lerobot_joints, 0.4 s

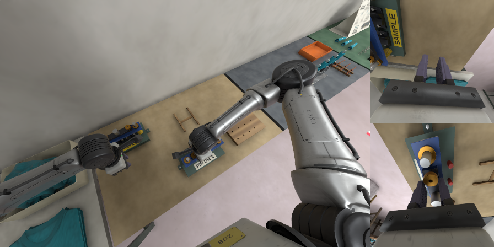R joints 90 39 -116 136 71 -72 4, 324 -140 142, 0 0 -100, 99 11 0, 28. L joints 80 45 -91 126 80 -88 -2, 400 159 195, 0 0 -100, -99 -11 0, 21. Torso joints 377. Base. Head -24 62. Camera 218 -27 707, 42 -19 -89, -41 -91 0
{"right_j1.pos": 90.3, "right_j2.pos": 38.5, "right_j3.pos": -115.7, "right_j4.pos": 136.1, "right_j5.pos": 71.1, "right_j6.pos": -72.4, "right_j7.pos": 4.1, "right_grip.pos": 30, "left_j1.pos": 80.5, "left_j2.pos": 45.1, "left_j3.pos": -91.1, "left_j4.pos": 126.4, "left_j5.pos": 80.0, "left_j6.pos": -87.7, "left_j7.pos": -2.1, "left_grip.pos": 23, "t1.pos": 377.3, "forward.pos": 0.0, "left.pos": 0.0, "turn_left.pos": 0.0, "pan.pos": -24.1, "tilt.pos": 62.5}

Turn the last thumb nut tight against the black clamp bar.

{"right_j1.pos": 88.9, "right_j2.pos": 31.0, "right_j3.pos": -113.1, "right_j4.pos": 132.5, "right_j5.pos": 72.9, "right_j6.pos": -73.6, "right_j7.pos": 7.8, "right_grip.pos": 30, "left_j1.pos": 80.4, "left_j2.pos": 44.9, "left_j3.pos": -91.1, "left_j4.pos": 126.4, "left_j5.pos": 80.0, "left_j6.pos": -87.7, "left_j7.pos": -1.8, "left_grip.pos": 23, "t1.pos": 377.3, "forward.pos": 0.0, "left.pos": -0.2, "turn_left.pos": 0.0, "pan.pos": -24.1, "tilt.pos": 62.5}
